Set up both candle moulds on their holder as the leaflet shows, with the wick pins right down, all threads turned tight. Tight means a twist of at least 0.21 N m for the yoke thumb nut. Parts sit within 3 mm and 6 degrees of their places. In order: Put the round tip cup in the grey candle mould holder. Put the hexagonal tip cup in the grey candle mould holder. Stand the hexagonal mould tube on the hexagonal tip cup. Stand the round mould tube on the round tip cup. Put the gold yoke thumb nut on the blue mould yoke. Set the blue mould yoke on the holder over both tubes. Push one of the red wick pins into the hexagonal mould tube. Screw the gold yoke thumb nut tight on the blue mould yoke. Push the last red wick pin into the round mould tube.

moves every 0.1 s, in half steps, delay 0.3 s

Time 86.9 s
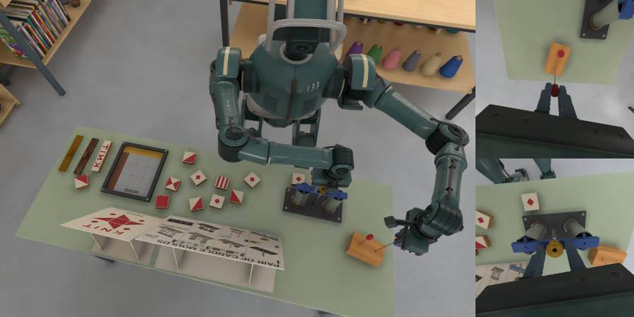C563 R569740341499600500600501502038e496682354 L616728296499600500539501592014e652691360

R502500501500476500500
hold
R500500500500500500500
R498500499500500500462
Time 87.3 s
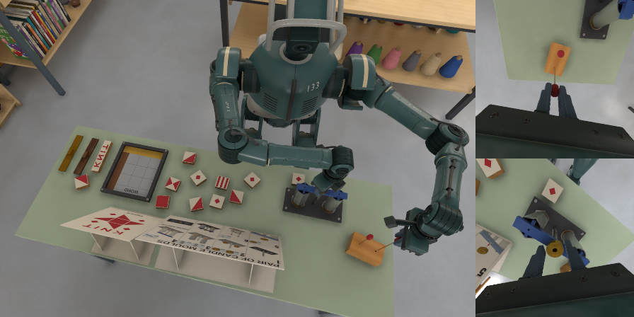C563 R569740341499600500582500557038e496684353 L616728296499600500539501592014e652691360

hold
R500500500
hold
R500500500500508500500
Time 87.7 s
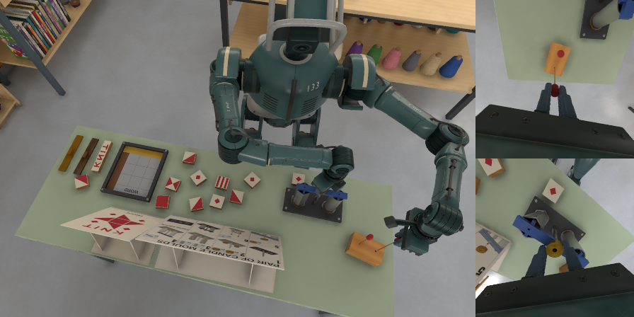C563 R569740341499600500582500558031e496684353 L616728296499600500539501592014e652691360

R500500500500544500500
R500500500500586500500
R500500500500606500500e501484503
R500500500500610500500
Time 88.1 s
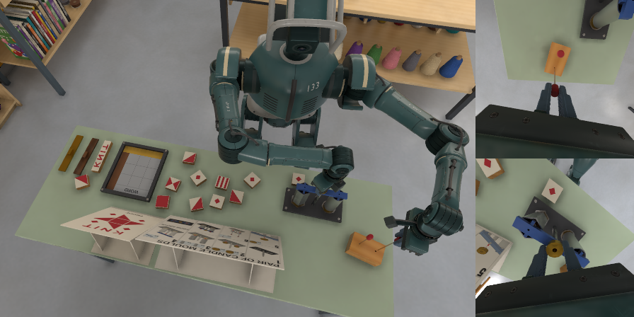C563 R569740341499600500585500553030e496684353 L616728296499600500539501592014e652691360

R500500500500610500500
R500500500500610500500
R500500500500610500500
R500500500502610501500
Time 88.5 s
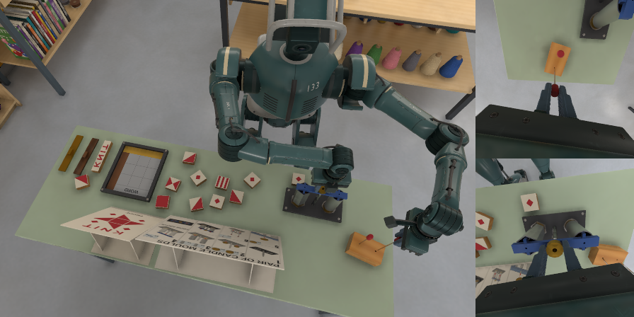C563 R569740341500600500598500480030e496682354 L616728296499600500539501592014e651692360

R500500500502610501500
R500500500500610500500
R500500500500610500500e504480505
R500500500502610501500
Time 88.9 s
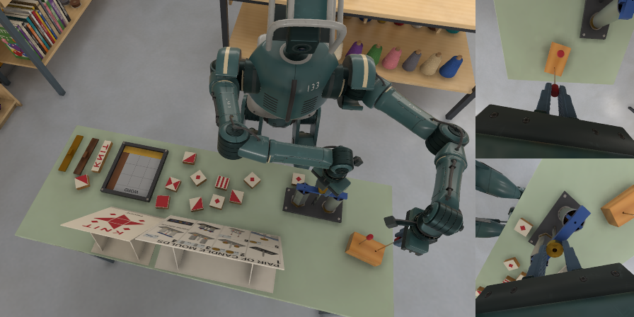C563 R569740341500600500553500415030e496680354 L616728296499600500539501592014e651691360

R500502500502610501500
R500502500502610501500
R500502500502610501500
R500502500500608500500
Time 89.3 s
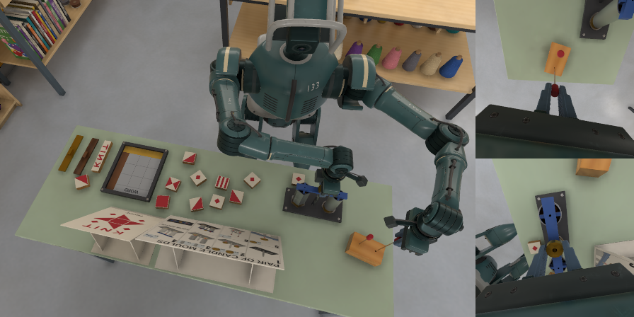C563 R569740341500600500476500403030e496676355 L616728296499600500539501592014e651691360

R500502500500610500500
R500502500500610500500
R500502500502610501500e510474510
R500502500502610501500
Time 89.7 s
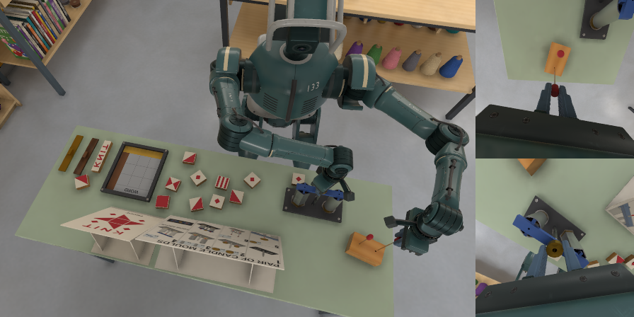C563 R569740341500600500413500450030e497672356 L616728296499600500539501592014e651691360

R500502500499610502500
R500502500499608502500
R500502500500608500500
R500502500500610500500
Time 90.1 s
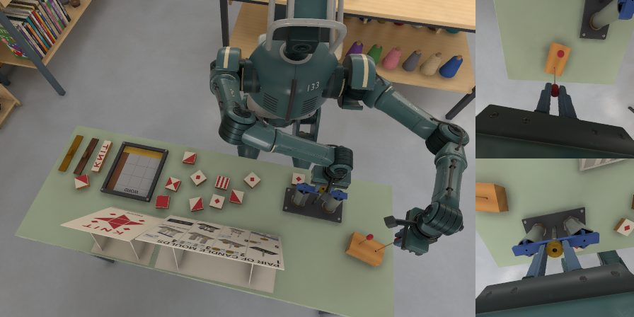C563 R569740341500600500404500528030e499667358 L616728296499600500539501592014e651691360

R500502500502610501500
R500502500502602501500
R500502500501566503500
hold
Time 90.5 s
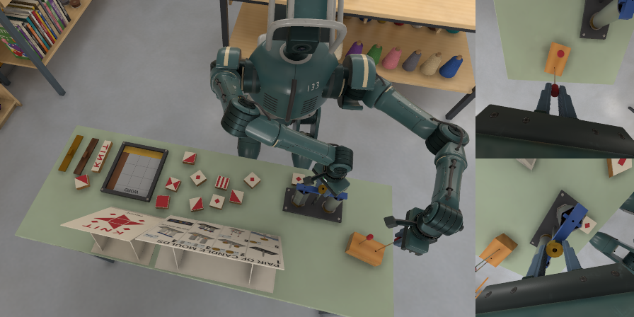C563 R569740341500600500454500589030e501662361 L616728296499600500539501592014e652691360

R500502500500504500500
hold
hold
R500502500500498500510
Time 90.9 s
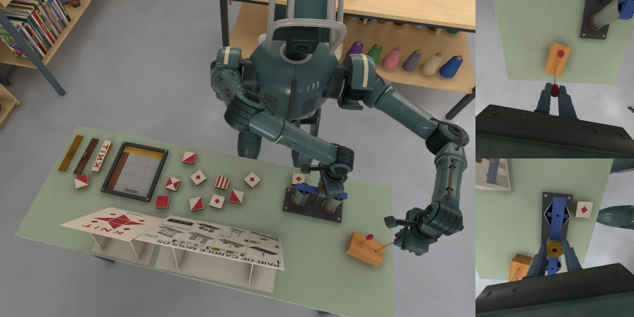C563 R569740341499600500491500600030e503659363 L616728296499600500539501592014e652691360

R500502500500498500508
hold
hold
R500500500500492500500
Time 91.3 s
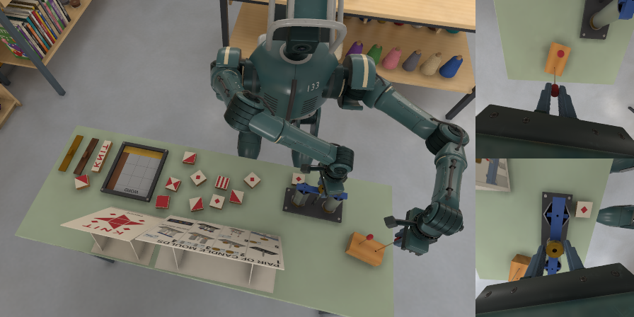C563 R569740341499600500491500600039e503659363 L616728296499600500539501592014e652691360

R500500500500456500500
R500498500500418500500
R500500500500398500500
R502500501501394498500
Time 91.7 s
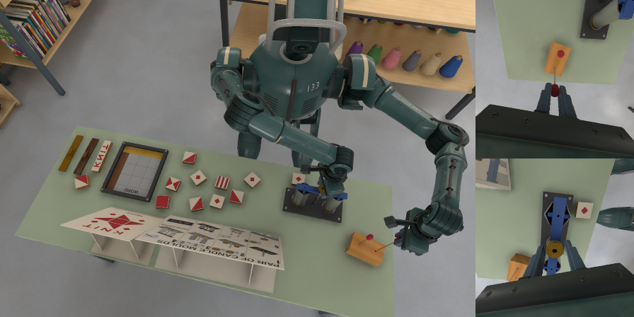C563 R569740341499600500485500599038e503659363 L616728296499600500539501592014e652691360

R500500500501394498500
R500500500500392500500
R500500500500392500500
R501500498500394500500
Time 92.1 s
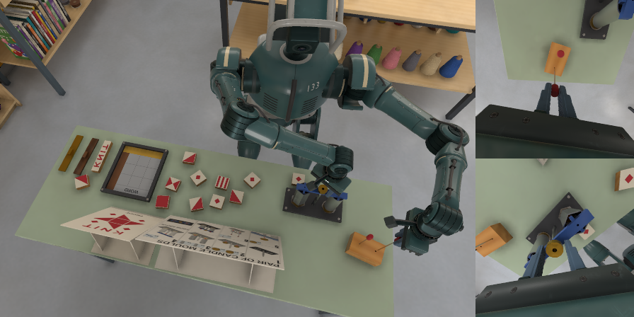C563 R570740341500600500423500564038e500664360 L616728296499600500539501592014e652691360

R501500498500394500500
R500500500500392500500
R500500500500394500500
R500500500500392500500
